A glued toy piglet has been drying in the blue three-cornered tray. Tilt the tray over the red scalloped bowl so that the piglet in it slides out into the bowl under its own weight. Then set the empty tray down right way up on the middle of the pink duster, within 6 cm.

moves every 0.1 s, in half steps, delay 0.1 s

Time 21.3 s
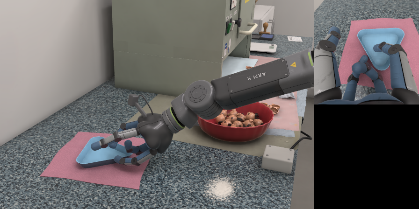C523 R480620455420560503550564559049t500414647i533500646m500479594r494500645e611548435

R543382500
R536378505
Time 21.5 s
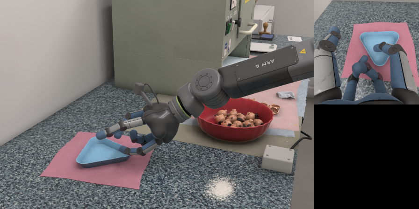C523 R483612455420560503550564559049t500414647i533500646m500479594r494500645e615542434

R526390507
R518414507
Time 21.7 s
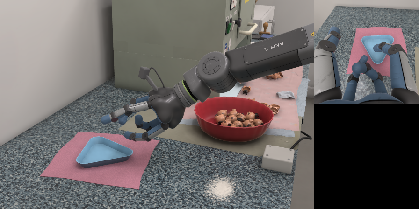C523 R486602455420560503550564559049t500414647i533500646m500479594r494500645e619534434

R509444504
hold
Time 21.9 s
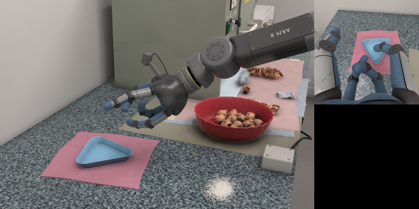C523 R487596456420560503550564559049t500414647i533500646m500479594r494500645e621529434

hold
hold
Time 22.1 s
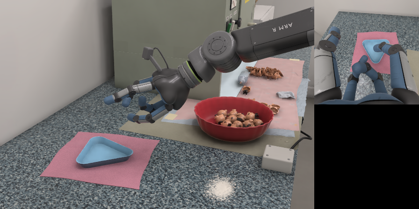C523 R488593456420560503550564559049t500414647i533500646m500479594r494500645e622527435

hold
hold
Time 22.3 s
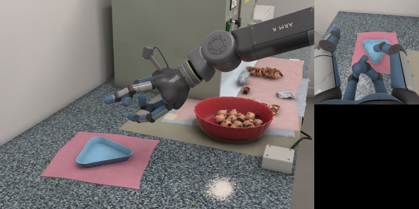C523 R488593456420560503550564559049t500414647i533500646m500479594r494500645e623527435

hold
hold
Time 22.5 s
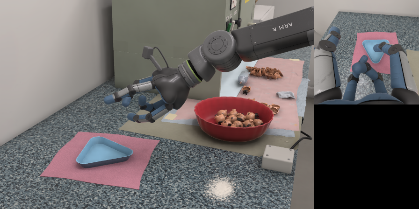C523 R488593456420560503550564559049t500414647i533500646m500479594r494500645e623527435

hold
hold
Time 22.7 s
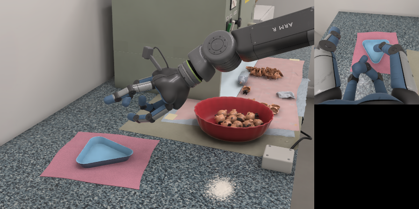C523 R488593456420560503550564559049t500414647i533500646m500479594r494500645e623527435

hold
hold
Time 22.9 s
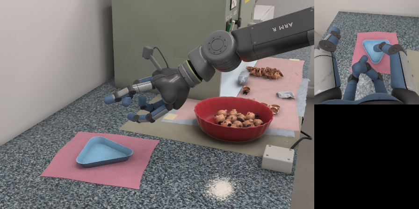C523 R488593456420560503550564559049t500414647i533500646m500479594r494500645e623527435

done
